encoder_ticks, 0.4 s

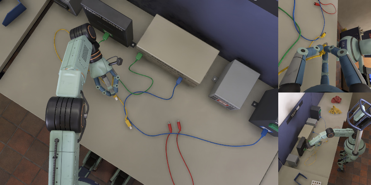R joints -30 64 58 151 -108 38, 440 143 101, -44 -75 -49, -87 23 43, 7, tips 0 -14 146, 5 3 145, -12 9 146. Torso joints 290. Base. Camera 391 -10 1184, 10 6 -99, 54 -84 0
1710,2778,2706,3766,822,2485,7,0,-14,146,5,3,145,-12,9,146,290,0,0,2048

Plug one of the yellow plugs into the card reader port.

1644,2737,2665,3687,948,2468,0,0,0,139,-7,-5,137,3,-2,136,290,0,0,2048
